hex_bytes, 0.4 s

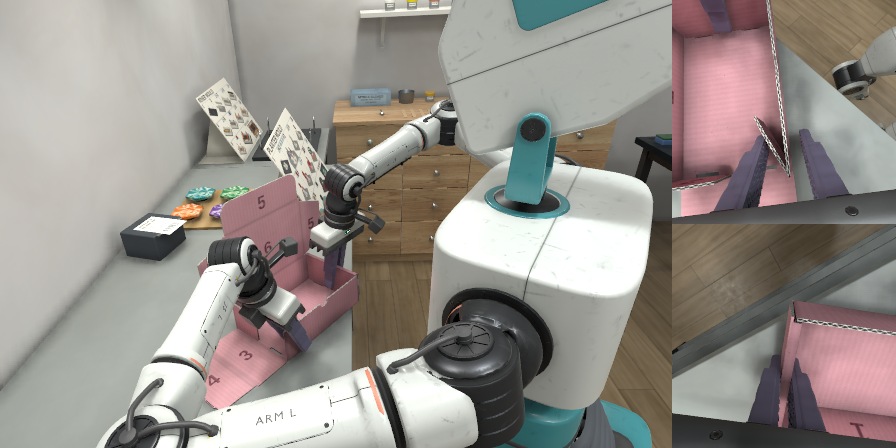R -36 597 826, -14 98 11, -64 0 -77, 9. L -104 589 635, 25 91 32, 78 1 -63, 39. Base. Camera 625, -2 48 88, 100 4 0

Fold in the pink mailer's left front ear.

800800800800800800FFF8048037D680080E80DA59800800800
